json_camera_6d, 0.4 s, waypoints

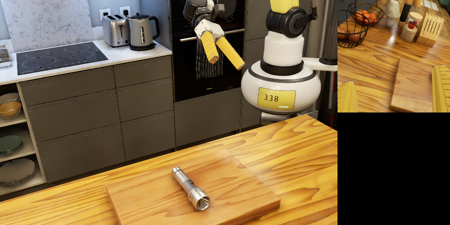R 186 -147 1028, 37 82 -44, -71 -5 -70, 111. Camera 639, -5 -89 -45
{"arm": {"position": [0.186, -0.147, 1.028], "rotation": [0.593, -0.572, -0.566, -0.714, -0.050, -0.698], "gripper": 0.111}}

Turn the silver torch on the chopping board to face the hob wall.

{"arm": {"position": [0.154, -0.090, 1.006], "rotation": [0.855, -0.438, -0.278, -0.345, -0.080, -0.935], "gripper": 0.111}}
